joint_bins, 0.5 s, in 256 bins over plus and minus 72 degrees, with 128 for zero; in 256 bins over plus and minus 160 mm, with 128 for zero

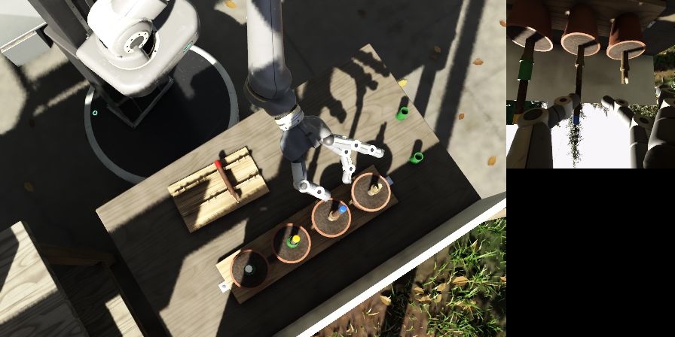R joints -79 65 -96 129 -45 -44 31, 687 10 242, 86 -20 -47, 22 97 0, 39, tips 0 -32 176, 30 115 164, 0 30 178, -30 117 163. Torso joints 675. Base. Camera 673 -256 1443, -12 15 -98, 78 62 -1

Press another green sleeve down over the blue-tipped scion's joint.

122 122 136 103 66 133 188 68 128 128 128 128 131 125 128 128 128 128 130 126 128 128 128 128
